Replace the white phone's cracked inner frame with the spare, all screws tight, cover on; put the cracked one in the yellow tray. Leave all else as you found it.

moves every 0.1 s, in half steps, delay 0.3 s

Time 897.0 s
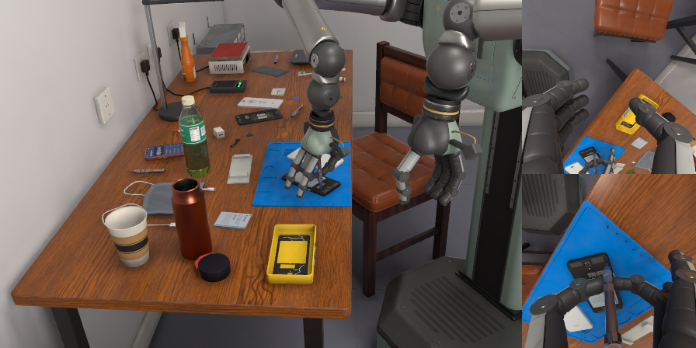C530 R523674552494599509419500441005t500487629i523581644m500510631r477581644e514572611 L563636464484598493411483459053t500536645i523466646m500466646r477466646e641552442

Re503486499
R502494501
hold
hold
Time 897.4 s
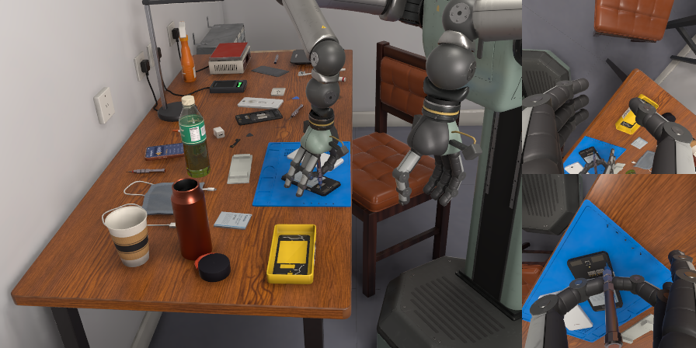C530 R523673552494599509419500441005t500487629i523581644m500510631r477581644e515569611 L563636464484598493411483459053t500536645i523466646m500466646r477466646e641552442

hold
R503498502497494501500
R504498500497452501500
R504498500500406500500e505482503
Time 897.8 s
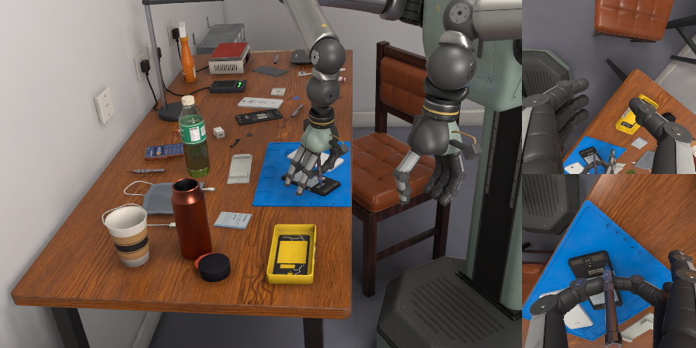C530 R523672552494599509419500441005t500487629i523581644m500510631r477581644e515569610 L563636464484598493411483459053t500536645i523466646m500466646r477466646e641552442

R504498500500386500500
R504498500500382500500e503480514
R503498502500382500500
R505500503500380500500e501484522
